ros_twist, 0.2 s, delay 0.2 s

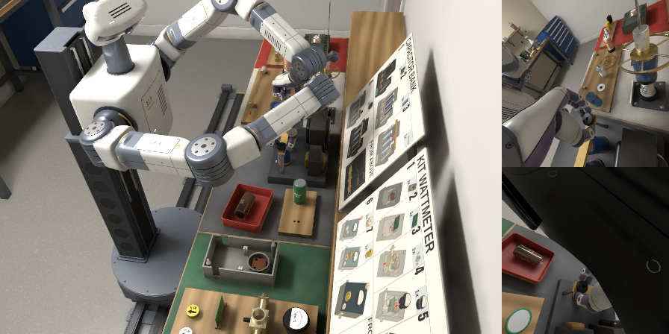R 524 -82 145, 1 0 -100, -96 30 -1, 24, tips 15 27 124, 24 66 126, 6 66 126, -10 40 66, -22 39 59. L 524 119 145, 0 0 -100, 68 -73 0, 25, tips 15 -26 124, 24 -66 125, 6 -66 125, -10 -40 66, -22 -39 59. Base. Camera 673 -1024 986, -18 70 -69, 98 19 -7

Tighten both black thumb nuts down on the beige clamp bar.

right_twist: {linear: {x: 0.000, y: 0.000, z: 0.000}, angular: {x: 0.00, y: 0.00, z: -0.13}}
right_gripper: {position: 0.003}
right_thumb: {thumb_x: 0.000, thumb_y: 0.007, thumb_z: 0.000}
right_index: {index_x: 0.000, index_y: 0.005, index_z: 0.000}
right_middle: {middle_x: 0.000, middle_y: -0.003, middle_z: -0.002}
right_ring: {ring_x: 0.000, ring_y: 0.000, ring_z: 0.000}
right_little: {little_x: 0.000, little_y: 0.000, little_z: 0.000}
left_twist: {linear: {x: -0.002, y: 0.002, z: 0.000}, angular: {x: 0.00, y: 0.00, z: -0.11}}
left_gripper: {position: 0.018}
left_thumb: {thumb_x: 0.000, thumb_y: -0.005, thumb_z: 0.000}
left_index: {index_x: 0.000, index_y: -0.012, index_z: 0.001}
left_middle: {middle_x: 0.000, middle_y: -0.014, middle_z: 0.001}
left_ring: {ring_x: 0.000, ring_y: 0.000, ring_z: 0.000}
left_little: {little_x: 0.000, little_y: 0.000, little_z: 0.000}
cmd_vel: {linear: {x: 0.000, y: 0.000}, angular: {z: 0.00}}
